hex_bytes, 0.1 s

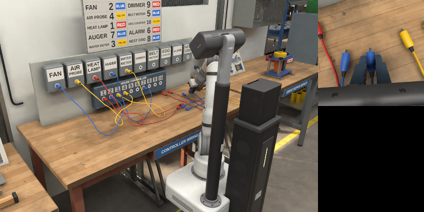R 216 633 1693, -28 77 58, 90 0 44, 15. Base. Camera 661, 0 40 92, 100 -1 0

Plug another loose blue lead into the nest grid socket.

85E8287358177F57EDFFF800800800
